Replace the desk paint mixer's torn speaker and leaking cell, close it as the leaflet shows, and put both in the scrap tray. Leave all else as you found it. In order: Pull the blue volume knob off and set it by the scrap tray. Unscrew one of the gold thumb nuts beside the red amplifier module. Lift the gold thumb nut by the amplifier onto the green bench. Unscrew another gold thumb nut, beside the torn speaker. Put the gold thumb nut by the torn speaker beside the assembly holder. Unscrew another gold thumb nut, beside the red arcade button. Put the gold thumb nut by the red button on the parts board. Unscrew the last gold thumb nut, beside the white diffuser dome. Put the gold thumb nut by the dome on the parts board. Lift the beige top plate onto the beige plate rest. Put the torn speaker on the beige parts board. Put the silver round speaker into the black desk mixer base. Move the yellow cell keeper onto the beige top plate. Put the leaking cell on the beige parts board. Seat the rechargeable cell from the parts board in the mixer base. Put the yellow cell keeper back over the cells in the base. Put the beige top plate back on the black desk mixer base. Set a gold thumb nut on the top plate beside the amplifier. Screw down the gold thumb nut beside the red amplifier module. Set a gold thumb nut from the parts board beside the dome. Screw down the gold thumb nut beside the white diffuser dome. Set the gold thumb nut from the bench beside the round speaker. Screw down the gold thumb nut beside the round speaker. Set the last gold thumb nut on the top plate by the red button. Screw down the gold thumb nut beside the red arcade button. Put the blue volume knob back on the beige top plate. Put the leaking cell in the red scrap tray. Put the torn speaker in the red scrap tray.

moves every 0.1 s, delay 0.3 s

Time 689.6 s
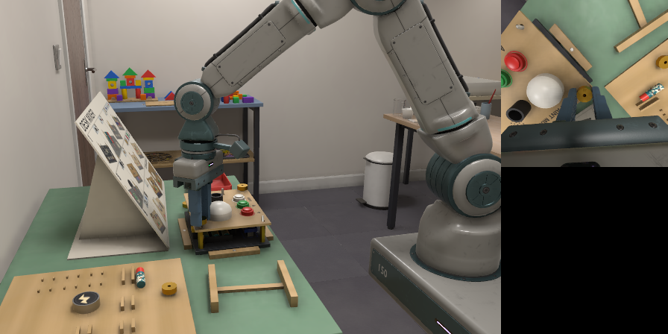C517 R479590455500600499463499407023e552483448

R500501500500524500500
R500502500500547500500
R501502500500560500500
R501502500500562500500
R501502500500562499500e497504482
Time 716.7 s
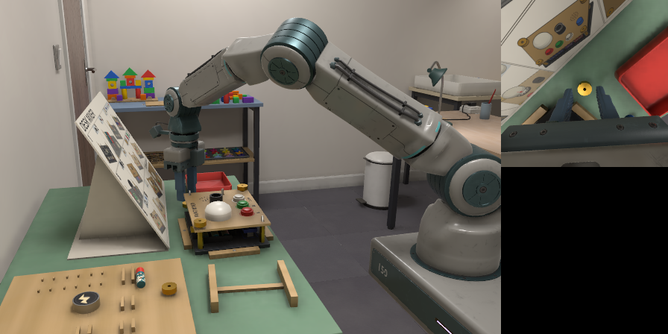C517 R463600515501600500542500591036e521511457

R500513500
R500509500
R500504500
hold
R500500500500500500464
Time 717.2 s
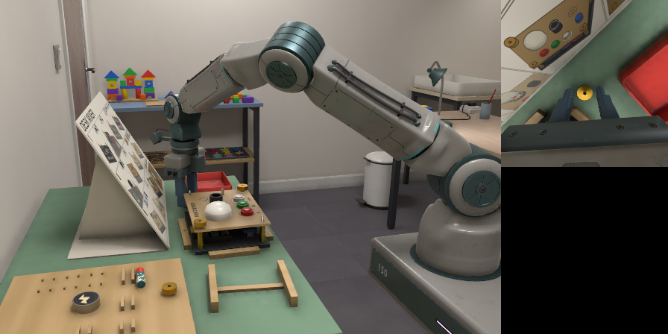C517 R463605515501600500542500591036e520513457

hold
hold
hold
hold
hold
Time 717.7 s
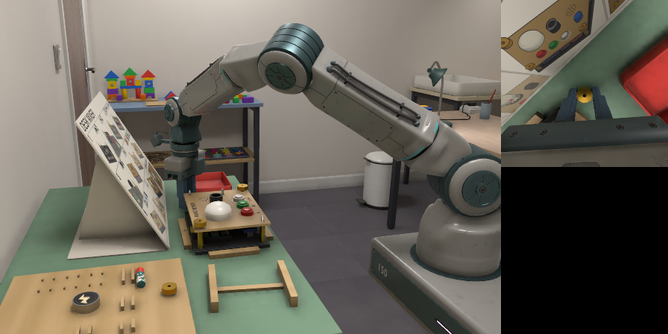C517 R463606515501600500542500591023e520513457

R500487500
R500475500500498500500
R501471500500491500500
R501476499500481500500
R501481498500466500500
R501484496500454500500e510488504
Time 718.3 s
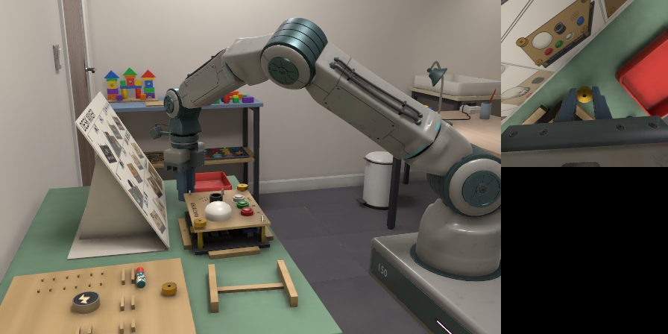C517 R463599515500600500540500592023e521511457

R502486494500448499500
R502488492500447499500
R503489491500447500500
R504490489500447500500
R504491488500446500500
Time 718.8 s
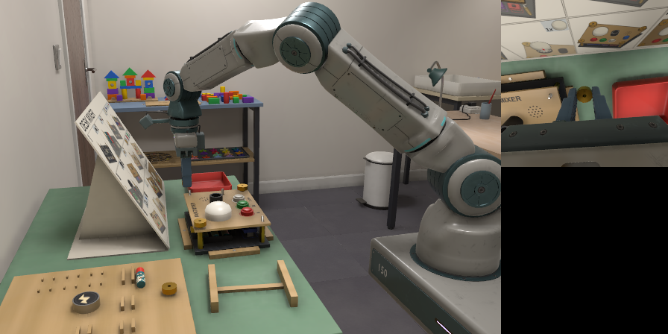C517 R463591513501600500470501595023e526504459

R503492487500446500500
R504493487500446500500e512489502
R504493487500447500500
R504495486500447500500
R504495487500446500500
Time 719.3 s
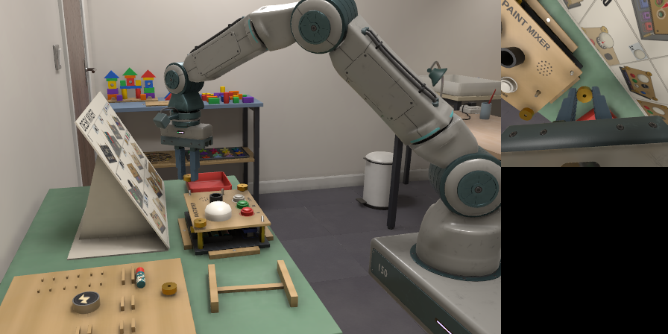C517 R465586508501600500408501538023e534497463

R504497486500446500500
R504497486500451500500
R502498491500469500500
R501499497500488500500
hold
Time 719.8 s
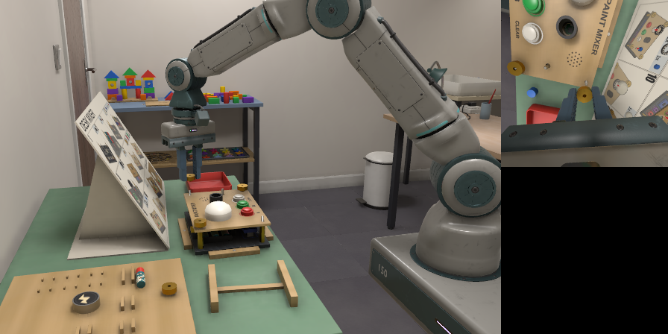C517 R468584500500600500421500438023e541492465

hold
R500500500500500500500
R499502501
R499503502
R499504502
R498504502
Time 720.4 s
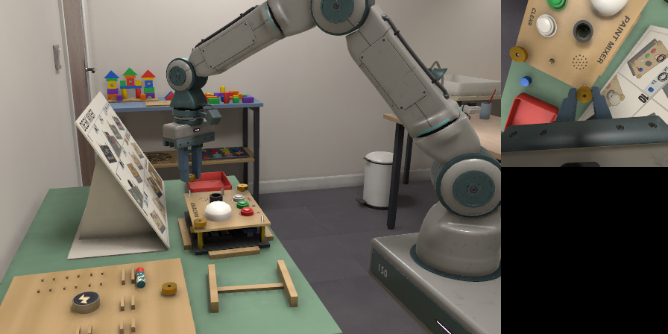C517 R468583499500600500434500424023e542490466

R498505502
R498505502
R499504501
R500504501
R500504501
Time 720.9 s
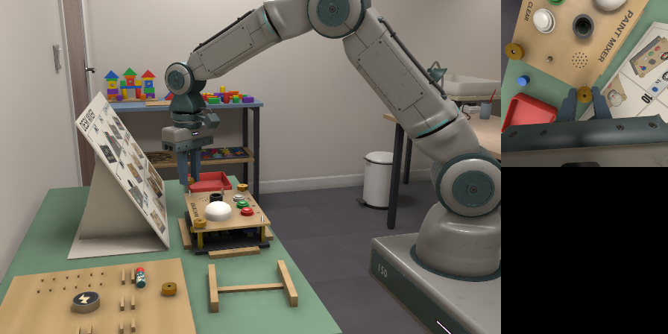C517 R467586500500600500434500425023e541492466

R500505500
R500504500
R500503500
R500503500
R500503500
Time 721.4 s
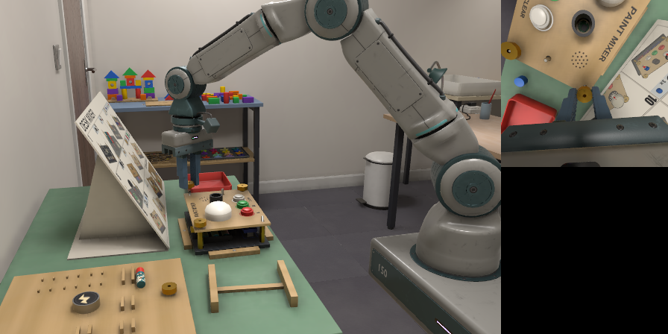C517 R467588500500600500434500425023e540492467

R501504500
R500504500
R500506501
R500504500
R500502501
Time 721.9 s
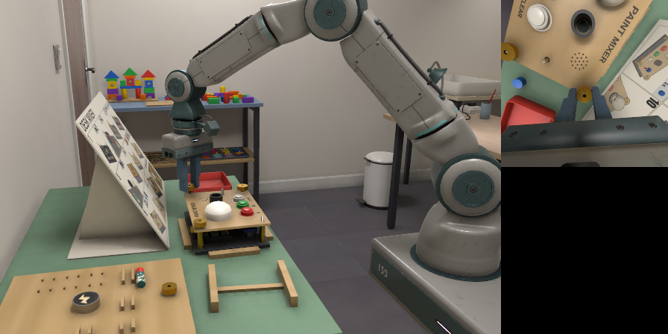C517 R467589500500600500434500425023e540493467

hold
hold
R500501500500524500500e495502490
R500502500500549500500
R500502500500562500500
R500502500500563500500
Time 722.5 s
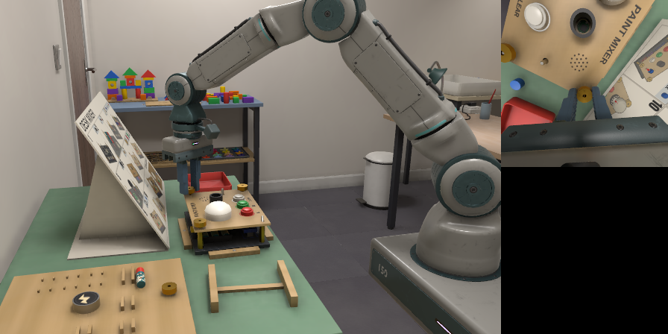C517 R467591500500600500434500425023e539493467

R500502500500563500500
R500502500500563500500e491505482
R500502500500563500500
R500502500500563500500
R500502500500563500500
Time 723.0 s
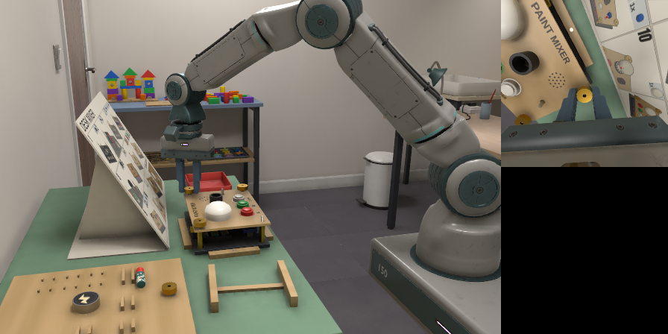C517 R467591500501600500403501525023e536495460

R500502500500562500500e491509482
R500502500500562500500
R500502500500563500500
R501502499500563500500
R501502499500563500500e490512482
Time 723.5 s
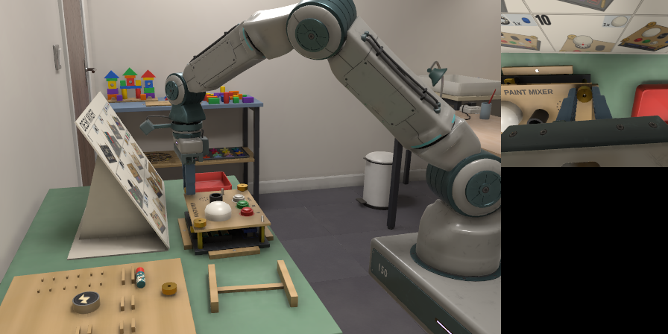C517 R467591500501600500479501598023e531498451

R500502499500563500500
R500502499500563500500
R500502499500563500500e490514484
R500502499500563500500
R500502499500563500500
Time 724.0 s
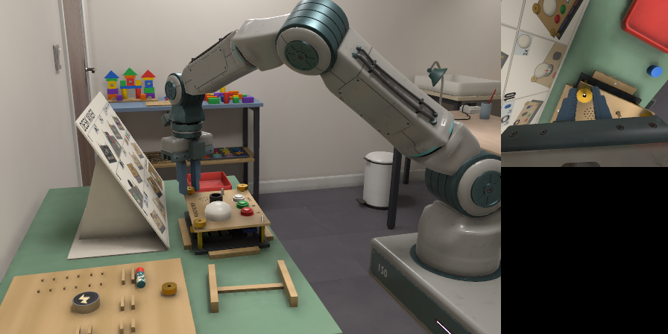C517 R467591500501600500579500561023e527504443

R500502499500563501500e491517485
R500502499500563501500
R500502499500563500500
R500502499500563500500e491518487
R500502499500563500500
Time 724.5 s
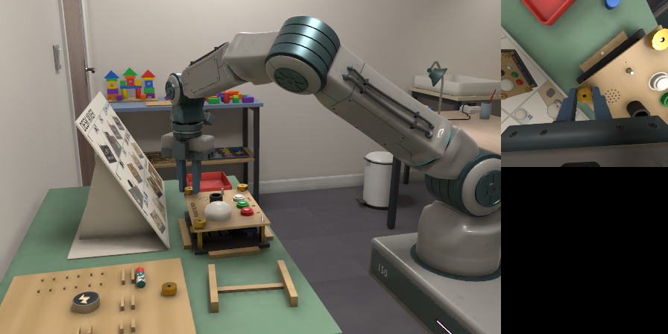C517 R467591500500600499590500455023e522511436

R500502498500562500500
R500502499500562500500e492518490
R500502499500563500500
R500502499500559500500
R500502499500538500500e496512495
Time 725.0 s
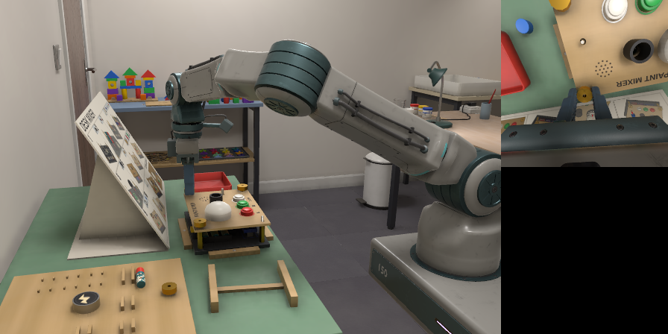C517 R467591500500600500500500400023e518519430

R500502499500516500500
hold
hold
R500500500
hold
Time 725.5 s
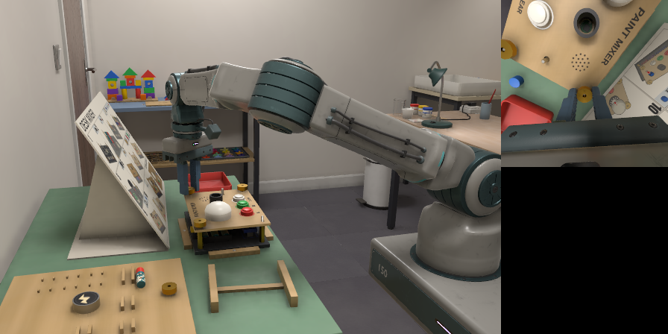C517 R467591500500600500437500422023e516525428

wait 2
R500501499500475500510
R500501499500450500508
R500501499500438500500e506485506
R500500500500437500500
R500500500500437500500
R500499500500438500500e508484509
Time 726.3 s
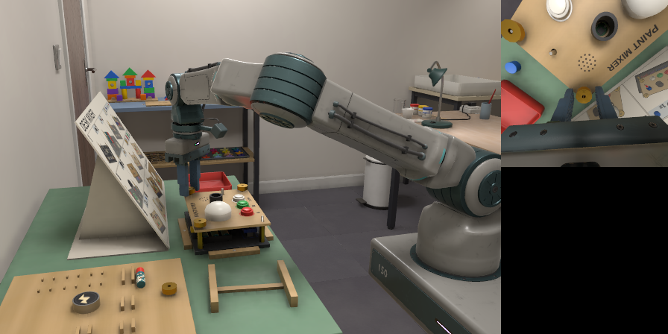C517 R467592500500600500466500406032e517522429

R500499500500438500500
R500499500500437500500
R500499501500437500500e508484511
R500499501500438500500
R500500499500438500500
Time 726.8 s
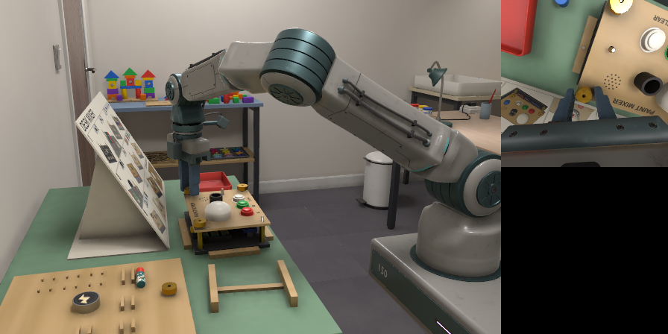C517 R467592500500600500570499429031e521514433

R500499500500438500500e509486513
R500499500500437500500
R500500500500437500500
R500499501500438500500
R500499500501438500500e509490514
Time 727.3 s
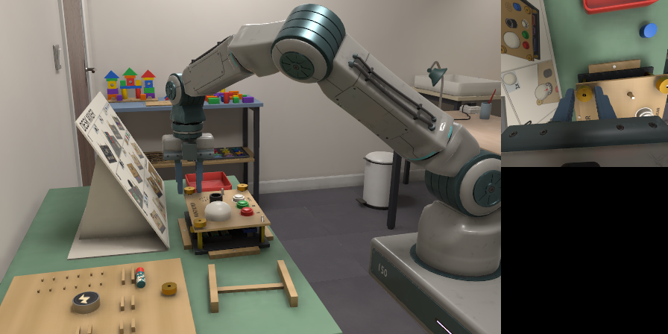C517 R467591500500600499595500532031e525506440

R500499500501437500500
R501500500500437500500
R500499501500438500500e508492515
R500500500500438500500
R500500499501438500500
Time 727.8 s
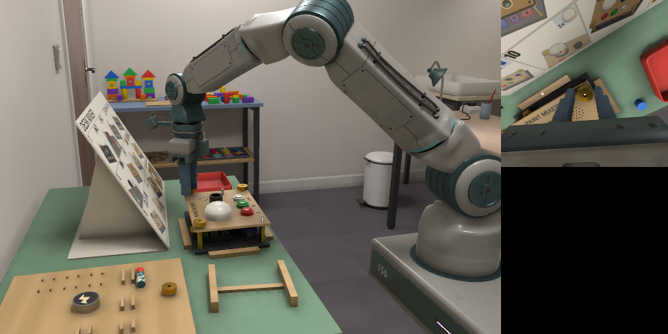C517 R467591500500600500511500599031e530500448

R500499500500438500500
R500499500500438500500
R500500500500445500469e505496511
R500499500500487500500
R500500500500533500500
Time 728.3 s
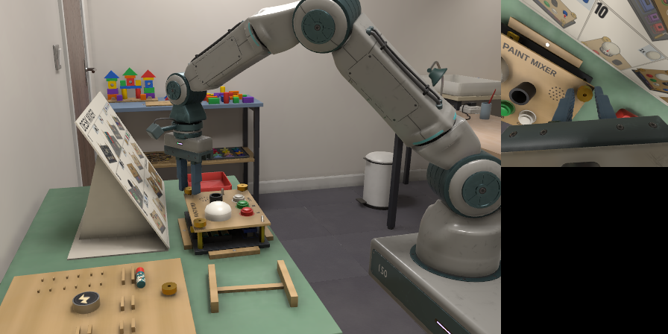C517 R467591500500600500422500563031e535496457

R500500500500558500500
R500500500500563500500
R500500499500563500500
R500500499500562500500e490509482
R500500500500562500500
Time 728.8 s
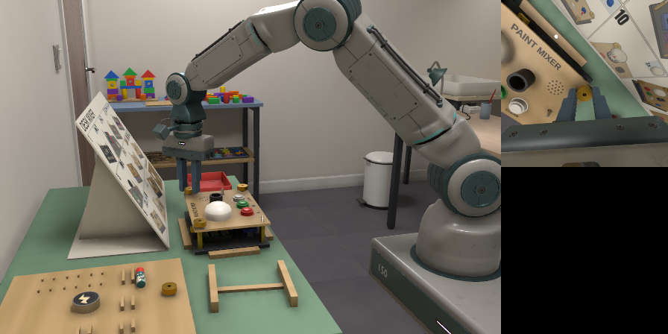C517 R467591500500600500415500553023e534496456

R500500500500562500500
R500500500499563500500
R500500500500563500500e490512483
R500500500500563500500
R500500500500562500500
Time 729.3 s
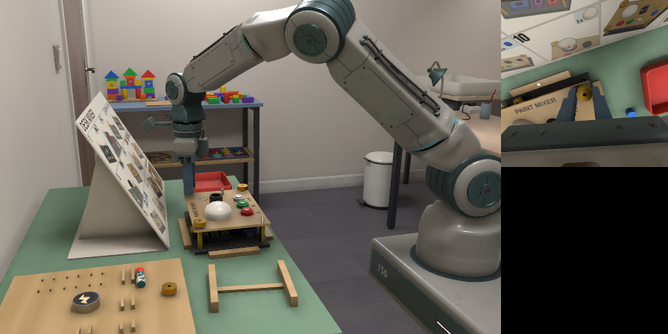C517 R467591500501600500511500599023e530500448

R500500500500562500500e491513484
R500500500500563500500
R500500500500563500500
R500500500500562500500e491516485
R500500500500562500500
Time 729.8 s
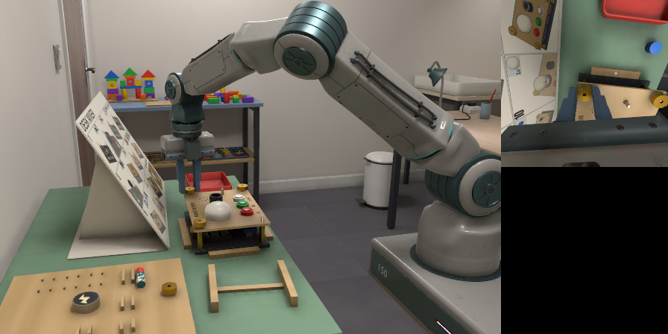C517 R467591500501600499594500533023e525506440

R500500500500563500500
R501500500500563500500e492517488
R501500500500562500500
R501500499500562500500
R501500499500563500500e493518490
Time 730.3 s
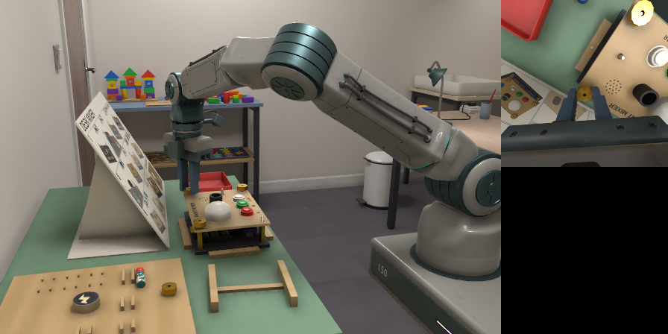C517 R467591500500600499570499429023e521514433

R501500499500563500500
R501500499500558500500
R501500499500538500500
hold
hold
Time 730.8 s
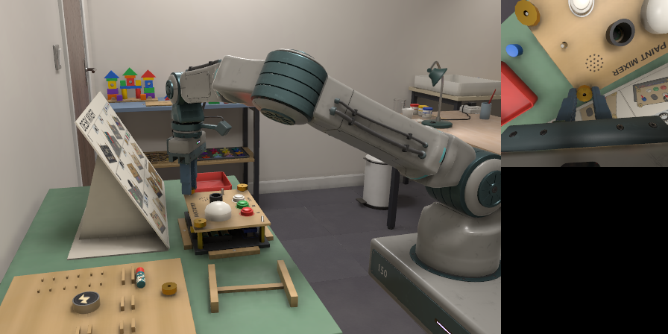C517 R467591500500600500466500406023e517523428

hold
R501500499500475499510e501496502
R501500500500450499508
R500500500500438500500e506484508
R500499501500437500500
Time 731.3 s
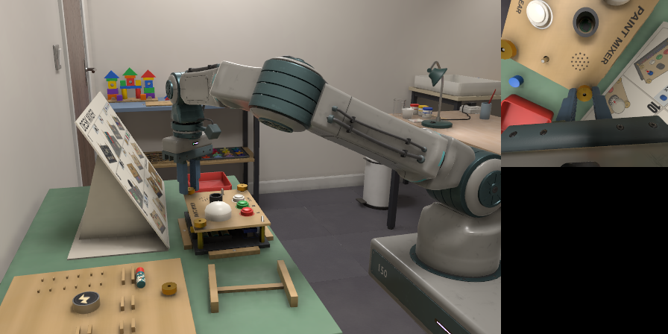C517 R467591500500600500437500422023e516525427

R500500500500437500500e507485508
R500499500500437500500
R500500500500437499500
R500499500500438500500e508484511
R500500500500438500500
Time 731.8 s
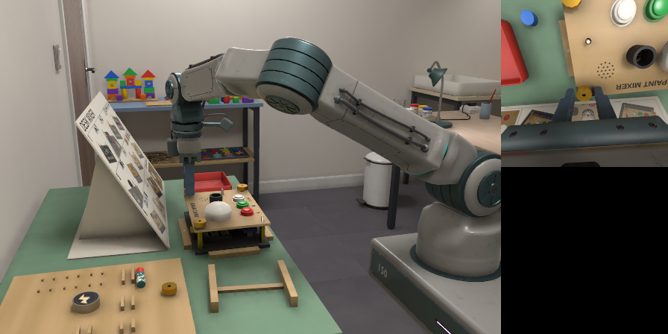C517 R467591500500600500533500405031e519517431

R501500501500438500500
R500500501500437500500
R500500501500437500500e508487512
R500499500501437500500
R500499500501438500500
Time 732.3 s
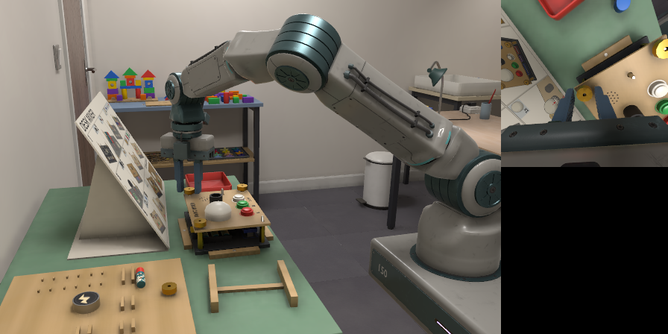C517 R467591500500600499599500488031e523509437

R500499500500438500500
R500500500500438500500e508490515
R500500500500438500500
R501500500500437499500
R500500501500437500500
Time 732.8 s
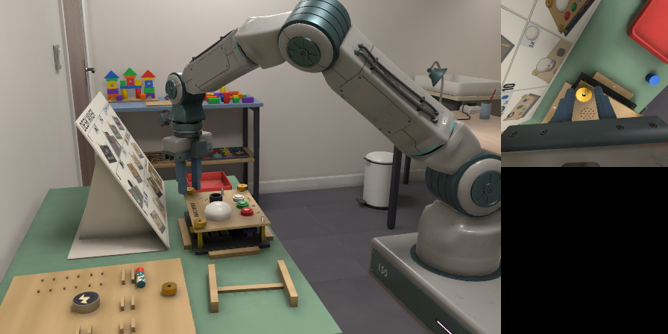C517 R467591500500600500553500585031e528502445

R500500500500438500500
R500499500501438500500e508493513
R500500500501438500500
R500500500500437500500
R500500500500446500469
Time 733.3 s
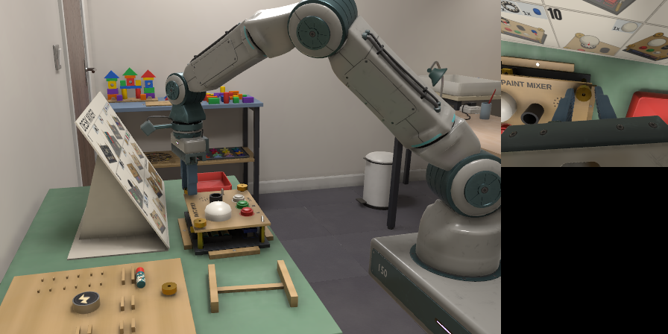C517 R467591500501600499447501585031e533497453

R500500500500487500500
R500500499500533500500e495504489
R500500499500558500500
R499500499500563500500
R499500500500563500500
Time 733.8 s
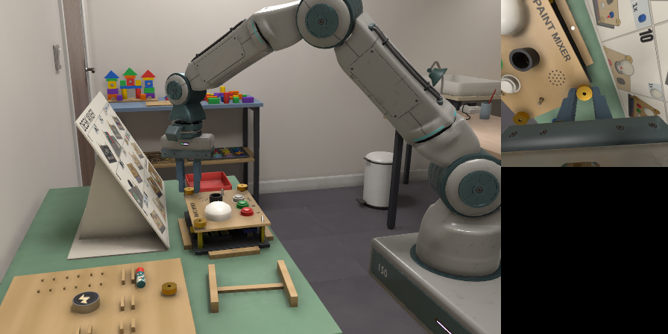C517 R467591500500600500401500516023e536495460

R499500500500563501500e490508482
R499500500500563501500
R499500500500563501500
R499500501500562500500
R499500501500562500500e490512484
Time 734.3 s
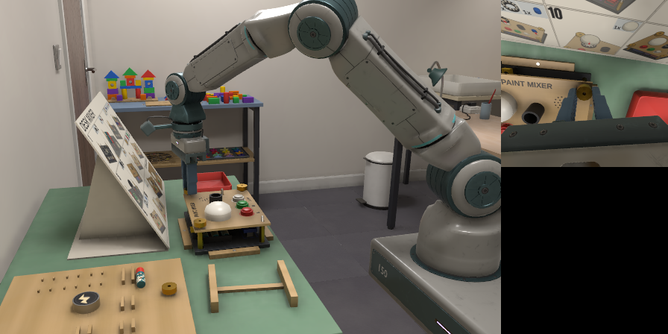C517 R467591500501600500467501594023e532498451

R499500501500563501500
R499500501500563501500
R499500502500563500500e490515484
R500500502500563500500
R500500501501563500500
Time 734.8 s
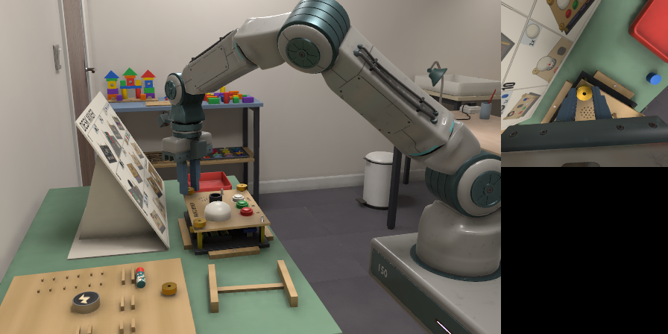C517 R467591499501600499571500571023e527503443

R500500501501563500500e491516486
R501500501500563500500
R501500501500563500500e491518487
R501500501500562500500
R501500500500562500500
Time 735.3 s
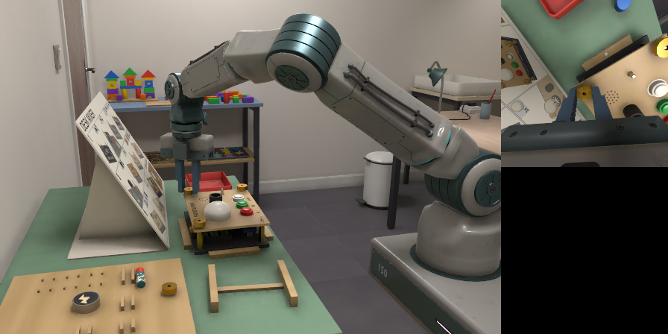C517 R467591500500600499597499477023e522511436

R501500500500563500500e492518489
R501500500500563499500
R501500499500563499500
R501500499500558500500e494516493
R501500499500537500500
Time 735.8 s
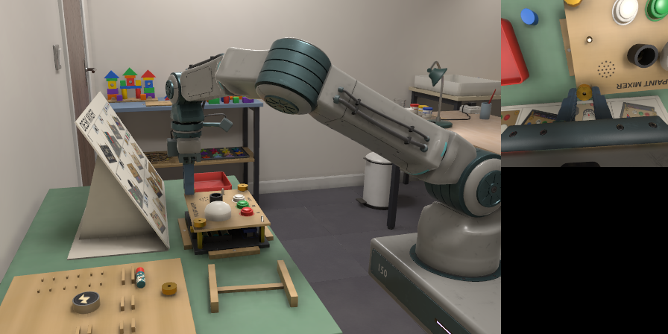C517 R467591500500600499522499402023e518519430

R501500499500515500500
hold
hold
R500500500500500500500
hold
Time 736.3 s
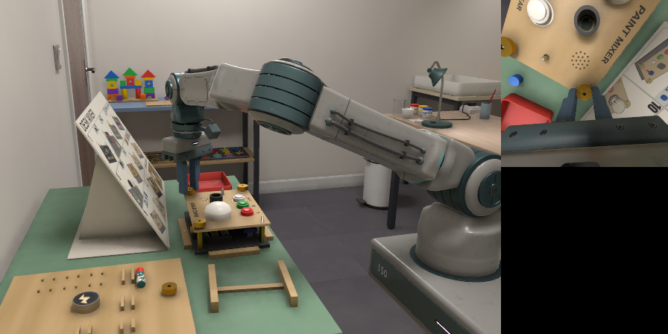C517 R467591500500600500437500422023e516526427

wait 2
R501500499500474499510
R501500498500449499508e505487505
R500499499500438500500
R500500500500438500500
R501500501500437500500e507484509
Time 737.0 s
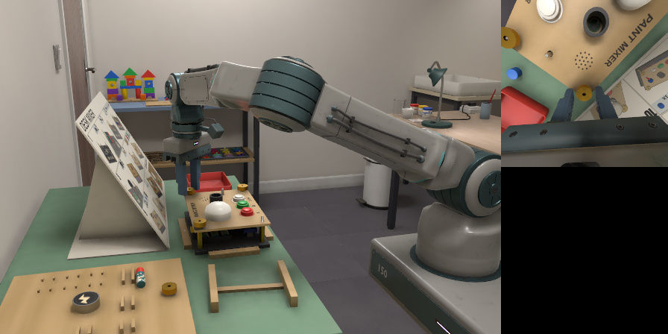C517 R467591500500600500456500410033e516525428

R501500501500437500500
R500500501500438500500
R500499500500438500500e507485511
R500499500500437500500
R500500500501437500500
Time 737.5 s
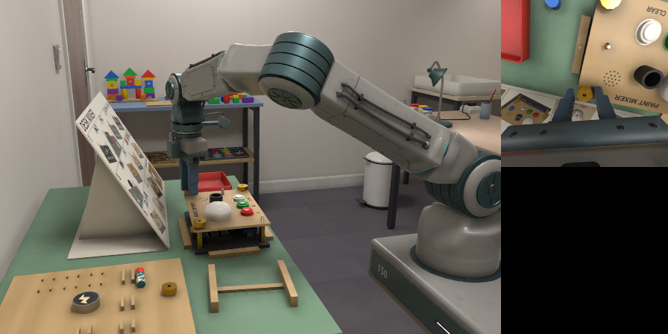C517 R467591500500600499562500422031e520516432

R499500500501438500500
R500500500500438499500e508487512
R500499499500437499500
R500499500500437500500
R500499500500438500500e509489514
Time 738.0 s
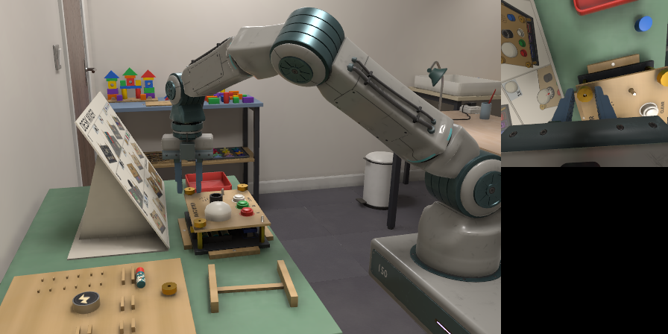C517 R467591500500600500598500522031e524508438

R500500501500438500500
R500501500500438500500
R500499500500437500500
R500499500500437500500e508492514
R500500500501438500500
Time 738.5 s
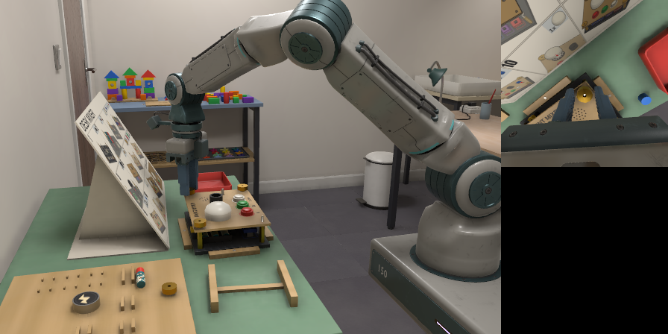C517 R467591500501600500533500594031e529502446

R500500500501438500500
R500500501500438500500
R500500501500438500500
R500500500500446500469e506496512
R500500500500487500500
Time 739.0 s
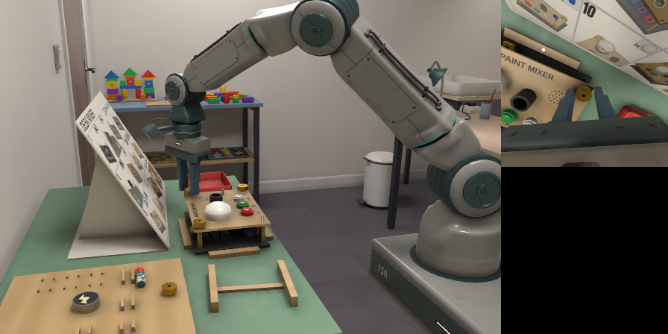C517 R467591500500600500429500571031e533497454

R499500500500532500500
R500500500500557500500
R499500500500564500500
R499500500500565500500e490508481
R499500500500564500500
